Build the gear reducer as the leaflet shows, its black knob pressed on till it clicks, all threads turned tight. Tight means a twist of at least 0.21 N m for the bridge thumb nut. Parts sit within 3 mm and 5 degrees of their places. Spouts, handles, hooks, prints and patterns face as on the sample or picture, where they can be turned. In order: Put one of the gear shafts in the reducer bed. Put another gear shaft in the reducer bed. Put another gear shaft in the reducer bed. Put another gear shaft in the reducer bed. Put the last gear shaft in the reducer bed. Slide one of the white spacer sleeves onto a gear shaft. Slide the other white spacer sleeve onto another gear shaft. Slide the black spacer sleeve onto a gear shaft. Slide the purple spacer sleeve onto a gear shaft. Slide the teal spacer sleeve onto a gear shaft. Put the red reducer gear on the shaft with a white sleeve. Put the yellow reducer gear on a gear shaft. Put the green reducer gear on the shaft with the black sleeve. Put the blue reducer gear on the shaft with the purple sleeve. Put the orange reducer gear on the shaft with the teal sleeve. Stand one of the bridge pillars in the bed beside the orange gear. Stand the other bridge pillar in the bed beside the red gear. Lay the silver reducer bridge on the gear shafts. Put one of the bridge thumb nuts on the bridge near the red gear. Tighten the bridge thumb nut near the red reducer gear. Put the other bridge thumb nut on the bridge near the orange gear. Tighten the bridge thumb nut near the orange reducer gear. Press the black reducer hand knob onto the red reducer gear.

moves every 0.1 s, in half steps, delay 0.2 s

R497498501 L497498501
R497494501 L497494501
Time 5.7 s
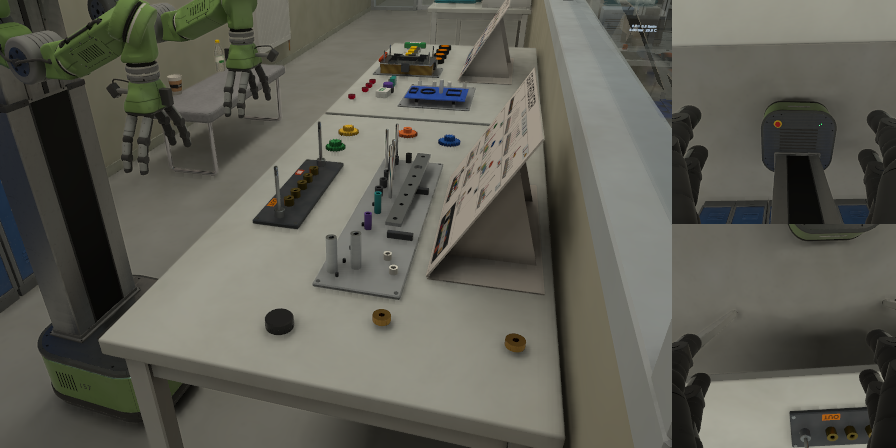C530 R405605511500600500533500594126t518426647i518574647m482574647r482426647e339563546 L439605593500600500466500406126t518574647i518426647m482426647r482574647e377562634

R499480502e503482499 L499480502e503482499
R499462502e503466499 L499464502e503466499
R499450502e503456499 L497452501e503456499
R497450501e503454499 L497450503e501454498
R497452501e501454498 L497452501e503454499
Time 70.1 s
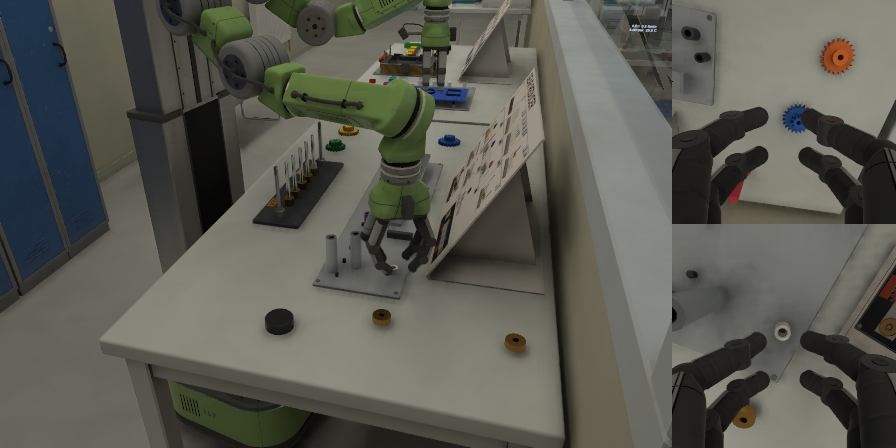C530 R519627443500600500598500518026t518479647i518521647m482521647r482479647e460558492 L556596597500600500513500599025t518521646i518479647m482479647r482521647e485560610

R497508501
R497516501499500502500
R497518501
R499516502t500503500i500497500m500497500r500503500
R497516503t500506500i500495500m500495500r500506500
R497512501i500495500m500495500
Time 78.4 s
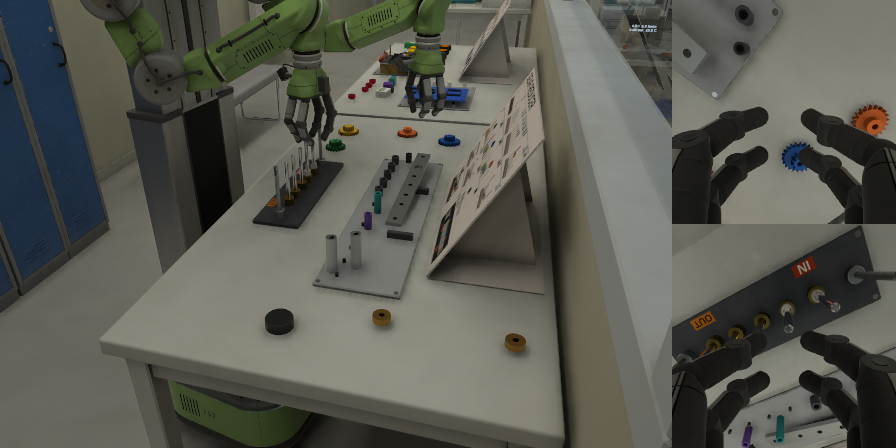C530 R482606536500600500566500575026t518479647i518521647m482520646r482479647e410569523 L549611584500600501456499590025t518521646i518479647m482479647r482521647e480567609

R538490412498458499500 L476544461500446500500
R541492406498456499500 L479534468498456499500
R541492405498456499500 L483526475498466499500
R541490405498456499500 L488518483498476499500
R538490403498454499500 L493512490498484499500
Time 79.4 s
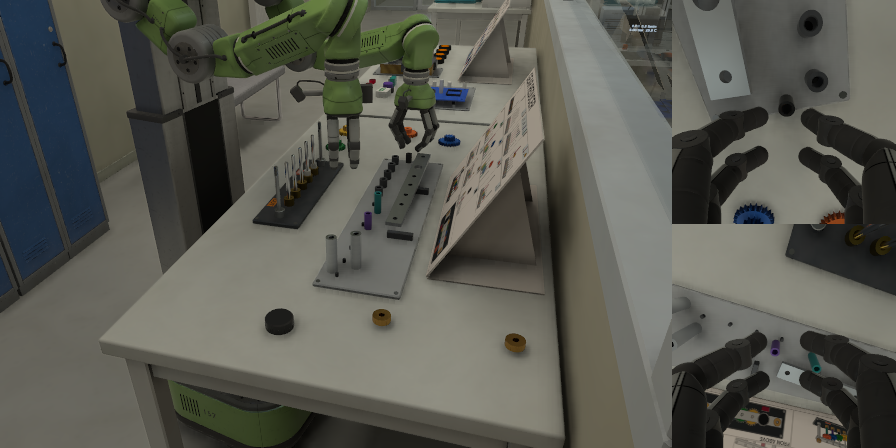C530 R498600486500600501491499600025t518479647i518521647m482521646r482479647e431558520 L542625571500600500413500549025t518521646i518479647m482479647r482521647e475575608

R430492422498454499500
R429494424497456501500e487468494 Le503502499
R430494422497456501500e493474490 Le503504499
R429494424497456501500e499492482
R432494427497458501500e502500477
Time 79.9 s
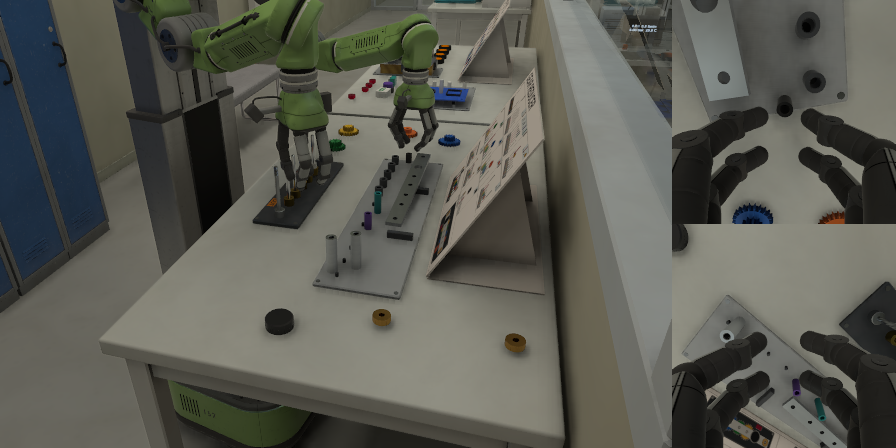C530 R480598464501600500450500587025t518479647i518521647m482521646r482479647e427552518 L541625571500600500413500549025t518521646i518479647m482479647r482521647e475576608

R438494434499462502500 L499498502
R445494442499466502500
R455494453497472501500e502500477
R464494464497478501500
R476496476499484502500e501502489 Le500492500
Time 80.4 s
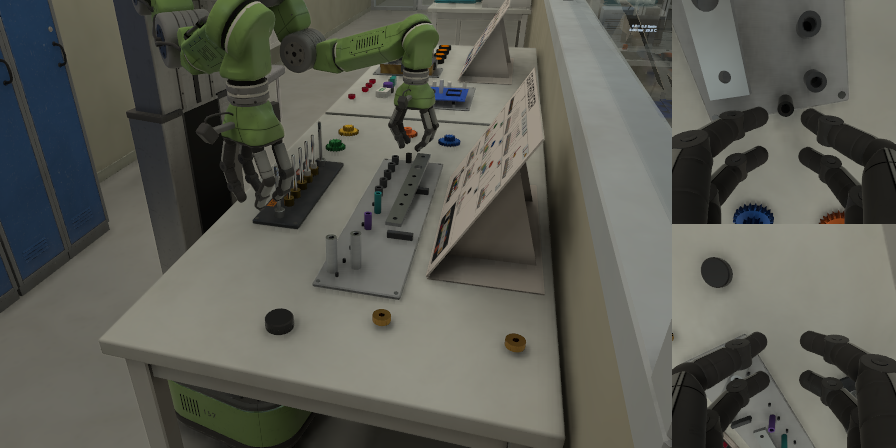C530 R462597444500600500422500562025t518479647i518521647m482521646r482479647e428550511 L542625571500600500413500549025t518521646i518479647m482479647r482521647e475576608

R485496484500490500500e501496489 Le500492500
hold
hold
R499498502
hold
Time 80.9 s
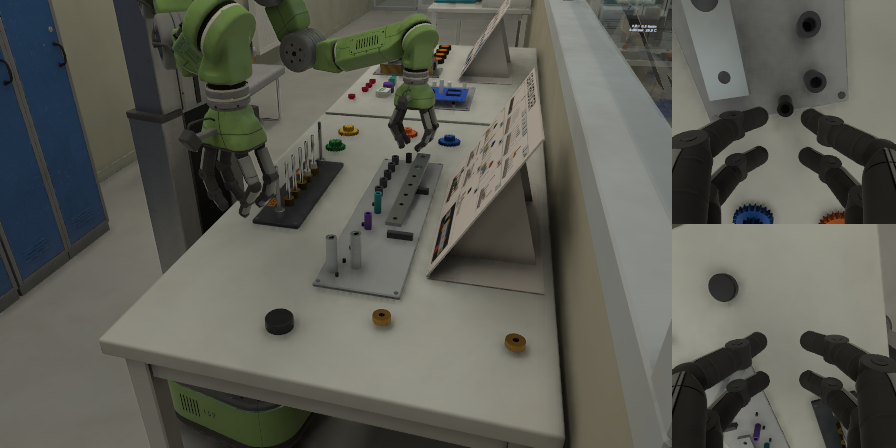C530 R459596440500600500417500555025t518479647i518521647m482521646r482479647e428549508 L542625571500600500413500549025t518521646i518479647m482479647r482521647e475576608

L499500502
L497508501
L497518503t500498500i500503500m500503500r500497500
L497522503t500495500i500505500m500506500r500494500
L499522502i500505500
L499520502t500495500i500506500m500506500r500494500
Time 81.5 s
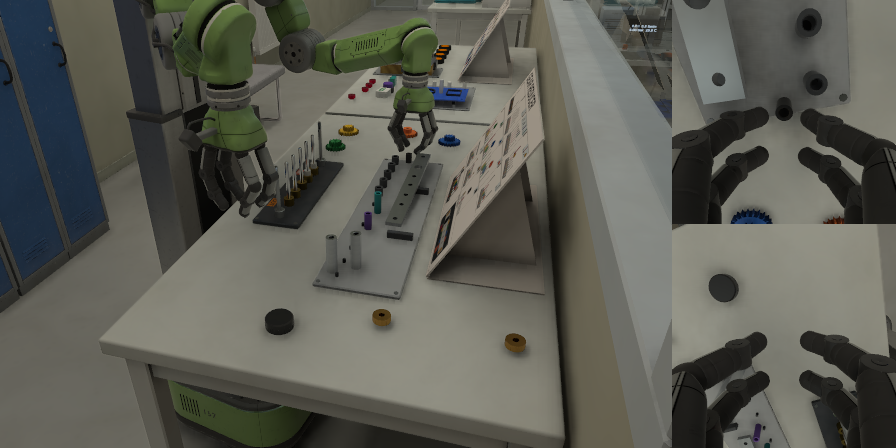C530 R459596440500600500417500555025t518479647i518521647m482521646r482479647e428550508 L541628571500600500413500549023t518520646i518481647m482480647r482520647e475576608

L499514502t500495500i500505500m500506500r500494500
L499506502t500495500i500506500m500506500r500494500
L497502501t501500500i500501500m500506500r500494500
Lt500501500m500506500r500494500
Lm500506500r500494500
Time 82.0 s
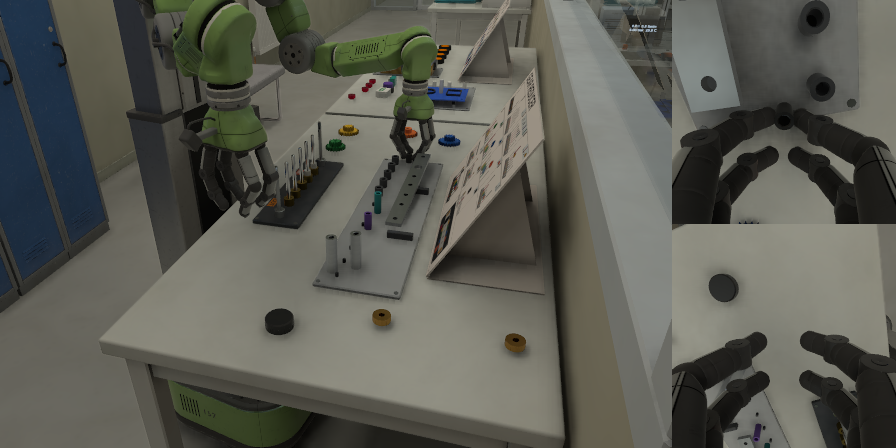C530 R459596440500600500417500555025t518479647i518521647m482521646r482479647e428550508 L542632571500600500413500549011t518513647i518486648m482489647r482511647e474577608

Lt500495499i500507498m500504498r500496498
Lt500491497i500512496m500508495r500492495
Lt500488496i500516494m500512493r500488493
Lr500489494
Lr500489495
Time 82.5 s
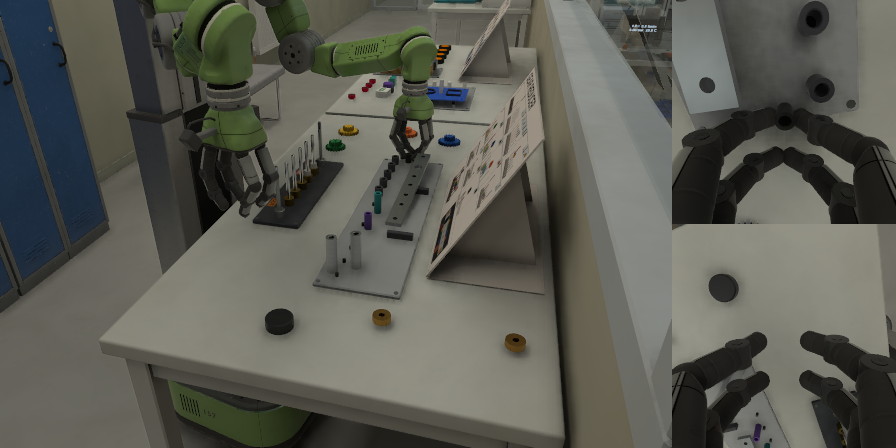C530 R459596440500600500417500555025t518479647i518521647m482521646r482479647e428550508 L541632571500600500413500549009t518513647i518488647m482494646r482506646e474577608

hold
L499496502
L497484501
L494468499498502499500
L482454492498506499500
L470446484500512500500
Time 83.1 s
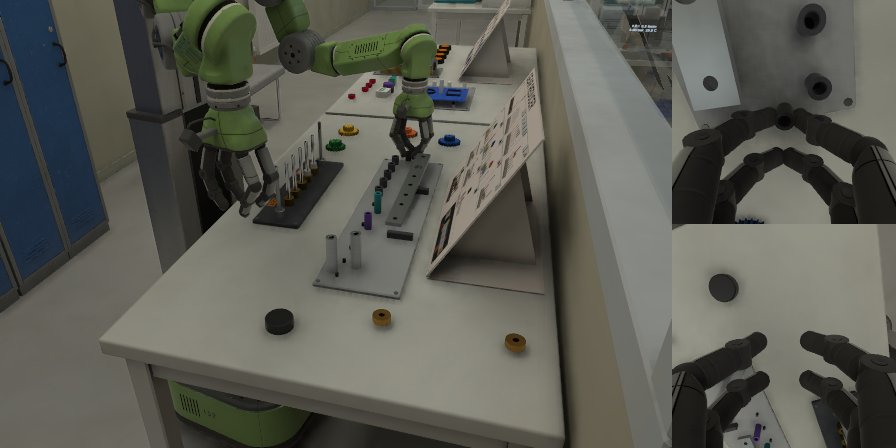C530 R459596440500600500417500555025t518479647i518521647m482521646r482479647e428550508 L541629571500600500413500550009t518512647i518488647m482494646r482506646e474576608

L456450476502516501500
L448462470500520500500
L450474470500520500500
L452482471499518502500
L442482467499522502500
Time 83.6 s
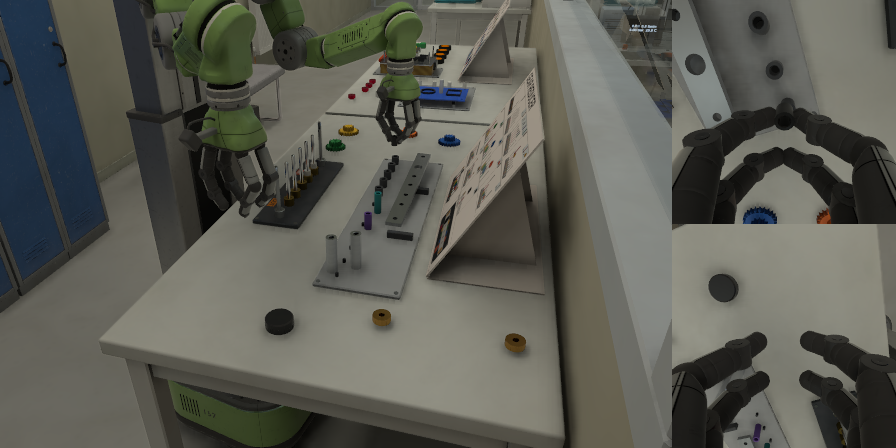C530 R459596440500600500417500555025t518479647i518521647m482521646r482479647e428550508 L529617564501600500422501562009t518512647i518488647m482494646r482506646e470575610

L429478459499528502500
L418474454500532500500
L413472449500534500500
L415474450499532502500
L421476455499530502500
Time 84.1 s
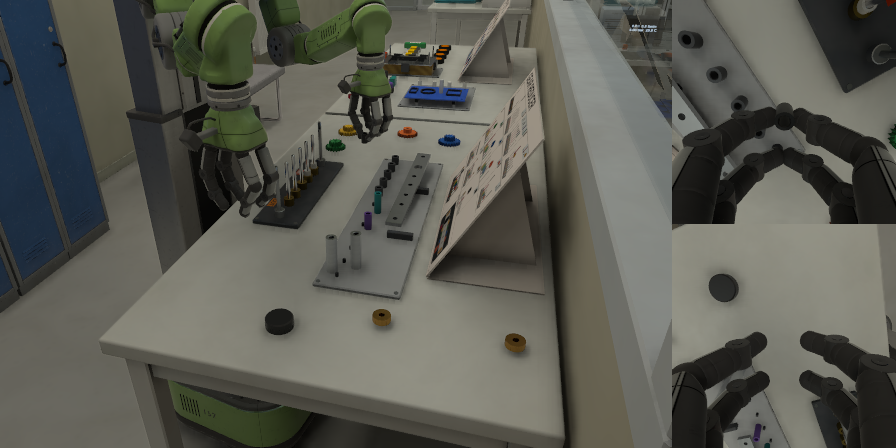C530 R459596440500600500417500555025t518479647i518521647m482521646r482479647e428550508 L512612554501600500439501579009t518512647i518488647m482494646r482506646e467573611

L434480461499526502500
L446484469501520503500
L454486475499518502500
L456486476499516502500
L447484471499520502500
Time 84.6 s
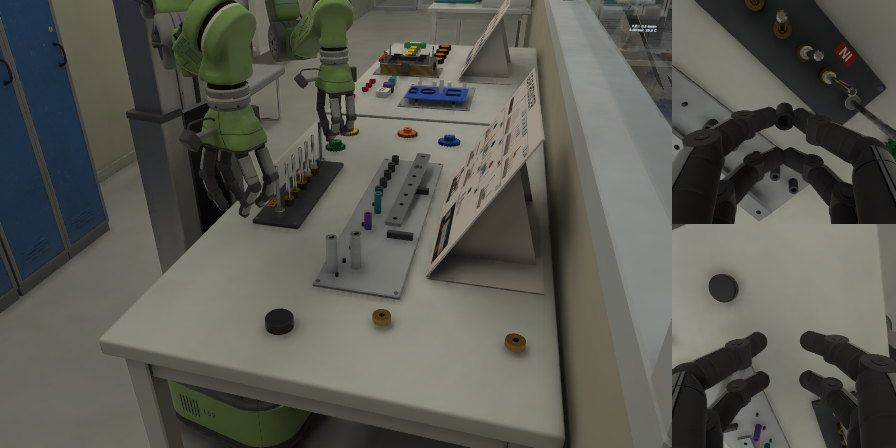C530 R459596440500600500417500555025t518479647i518521647m482521646r482479647e428550508 L494606542501600501460500591009t518512647i518488647m482494646r482506646e467570609

L438486467499524502500
L451494473500518500500
L470500484500510500500
L485504493497506501500
L496506500
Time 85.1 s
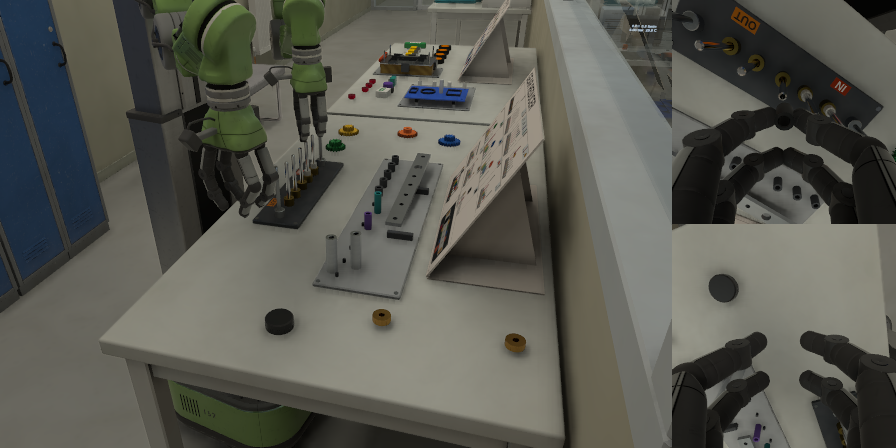C530 R459596439500600500417500555025t518479647i518521647m482521646r482479647e428550508 L481604534501600501476499597009t518512647i518488647m482494646r482506646e467568605

Le497464512
Le498462510
Le498460510
Le498460510
Le498460510
Le498460510
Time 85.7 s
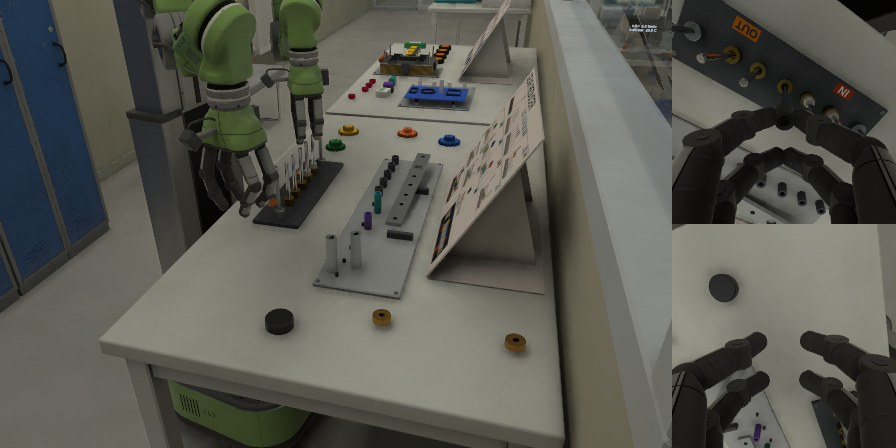C530 R459596440500600500417500555025t518479647i518521647m482521646r482479647e428550508 L480605533500600500478500598009t518512647i518488647m482494646r482506646e467570604

Le498460510
L500500504
hold
Le499460511
Le498460510
Le498460510
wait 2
L498506504
L497512503
L497516501
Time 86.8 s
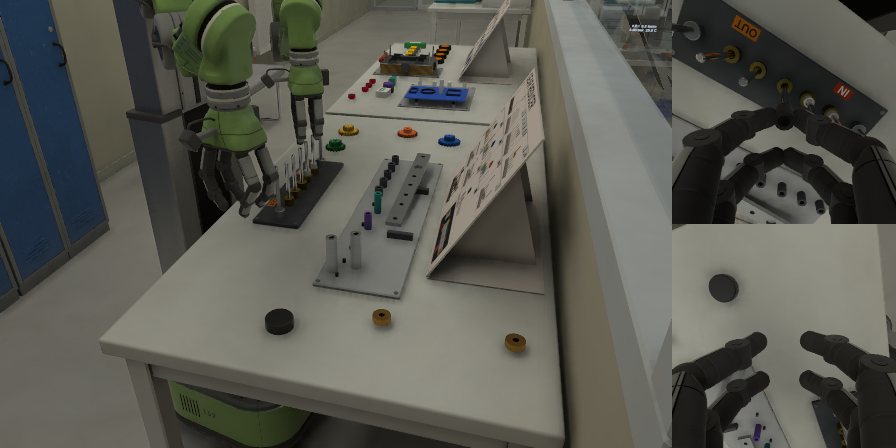C530 R459596439500600500417500555025t518479647i518521647m482521646r482479647e428550508 L480605534500600500478500598009t518512647i518488647m482494646r482506646e467570605

L499518502e501504503
L499530502e498506510
Re500500500 L498546504e498516510
L498556504
L498558504
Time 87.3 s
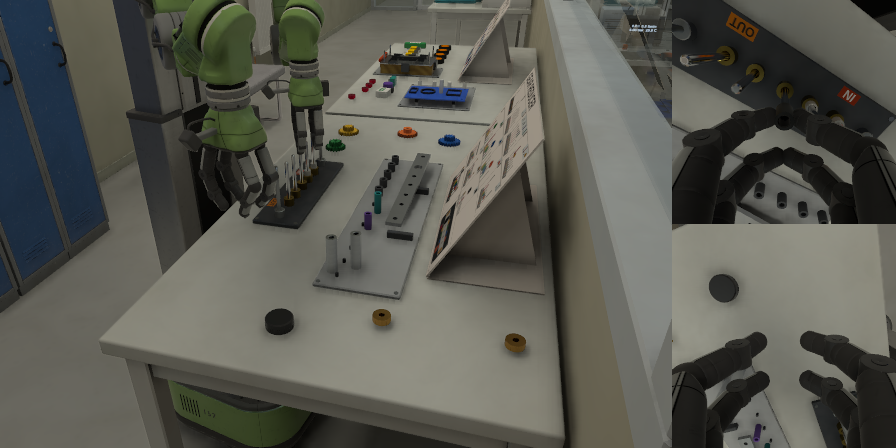C530 R459597439500600500417500555025t518479647i518521647m482521646r482479647e428549508 L479612533500600500478500598009t518512647i518488647m482494646r482506646e466572606

L499552502
L499542502
L498530504
L498520504
hold
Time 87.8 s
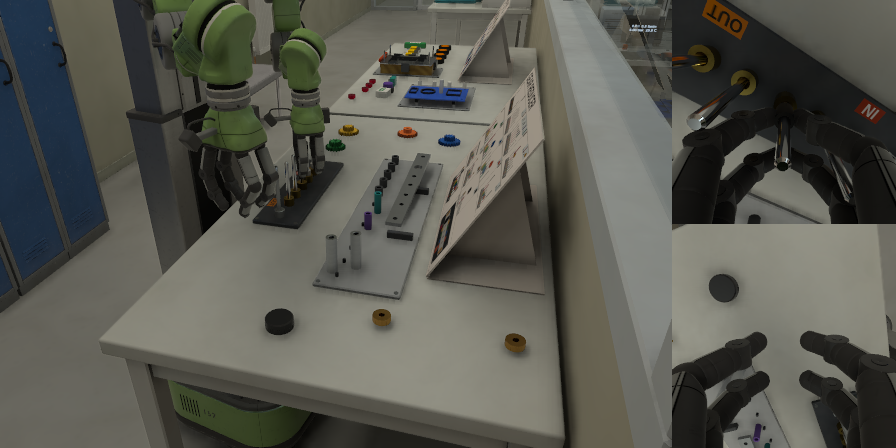C530 R459596439500600500417500555025t518479647i518521647m482521646r482479647e428549508 L479627534500600500478500598009t518512647i518488647m482494646r482506646e466577608

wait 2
Lt500492496i500511496m500508496r500492496
Lt500497499i500504499m500503499r500497499
Lt500501500i500499500m500499500r500501500
Lt500501500i500499500m500499500r500501500
Lt500502500i500498500m500498500r500502500
R500500504498498499500 L499496502t500502500i500498500m500498500r500502500
R509504513498492499500 L499480502t500505500i500495500m500493500r500507500
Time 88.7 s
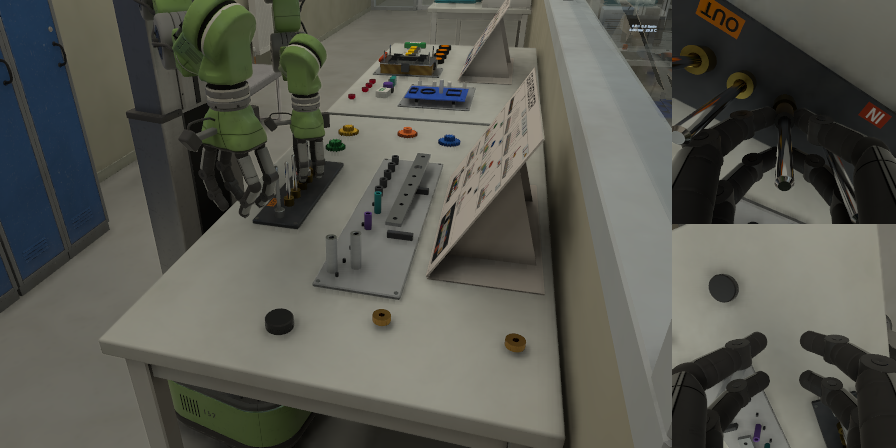C530 R459596440500600500417500555025t518479647i518521647m482521646r482479647e428549508 L479628534500600500478500598012t518514647i518486648m482493646r482507646e466577609

R520510524500482500500 L499460502t500507499i500493499m500488500r500512500
R534516540500470500500 L499438502t500505499i500495499
R547524552500460500500 L500424504500502500500t500502500r500508501
R559532564500450500500 L504416506502504501500m500496501
R564534571500444500500 L509414509502508501500t500501500i500498500m500497500r500503500
